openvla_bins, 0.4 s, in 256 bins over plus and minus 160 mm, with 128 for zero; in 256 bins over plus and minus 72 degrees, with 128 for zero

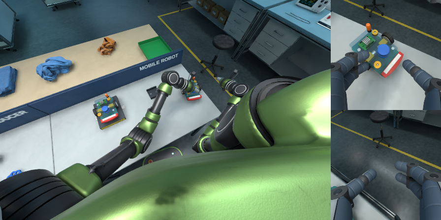R 416 -210 767, 36 -42 84, 90 39 -19, 32, tips 0 -25 146, 12 24 146, -12 24 147. L 179 -157 736, 45 -16 88, 76 59 -28, 58, tips 0 38 146, 12 -36 147, -12 -37 147. Base. Camera 1633, 0 -43 -90

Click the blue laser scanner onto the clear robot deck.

done
